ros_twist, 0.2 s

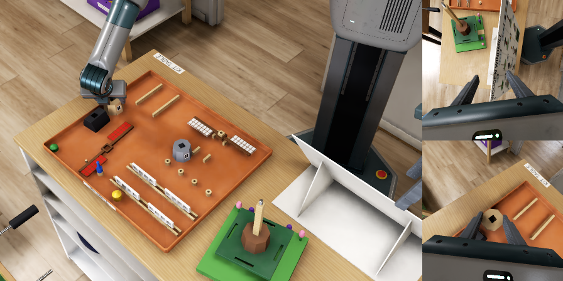R 434 -722 845, -49 -21 -85, -39 92 0, 58. L 660 167 1131, -2 -22 -98, -99 12 0, 80. Base. Camera 1408 9 2042, -60 -24 -77, -38 93 1

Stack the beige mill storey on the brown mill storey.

right_twist: {linear: {x: 0.005, y: 0.009, z: 0.020}, angular: {x: 0.00, y: 0.00, z: 0.00}}
right_gripper: {position: 0.048}
left_twist: {linear: {x: 0.000, y: 0.000, z: 0.000}, angular: {x: 0.00, y: 0.00, z: 0.00}}
left_gripper: {position: 0.080}
cmd_vel: {linear: {x: 0.000, y: 0.000}, angular: {z: 0.00}}
